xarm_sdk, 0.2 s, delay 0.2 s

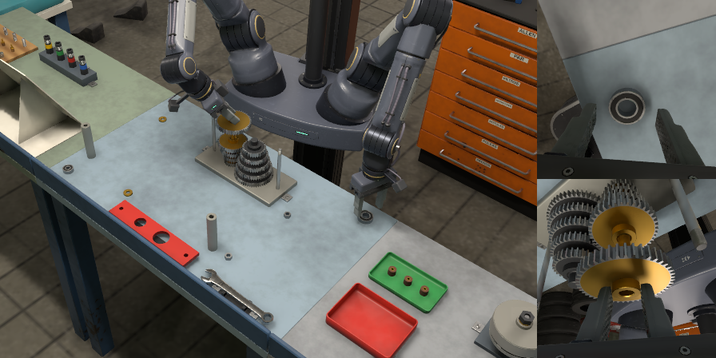R 345 -80 182, -45 42 -79, -70 -72 1, 28. L 362 334 46, 0 1 -100, 82 -57 0, 58. Base. Camera 1572 600 1246, -67 -31 -68, -44 90 3
right.set_servo_cartesian([344.8, -79.6, 182.1, 179.3, 38.0, -44.5])
right.set_gripper_position(213)
left.set_servo_cartesian([361.7, 334.4, 45.8, -179.8, -0.3, 55.4])
left.set_gripper_position(450)
base.move(0.0, 0.0, 0.0)

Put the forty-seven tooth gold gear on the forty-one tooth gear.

right.set_servo_cartesian([344.5, -80.0, 182.7, 179.5, 38.4, -44.3])
right.set_gripper_position(10)
left.set_servo_cartesian([362.1, 336.6, 45.4, -179.9, 0.1, 55.9])
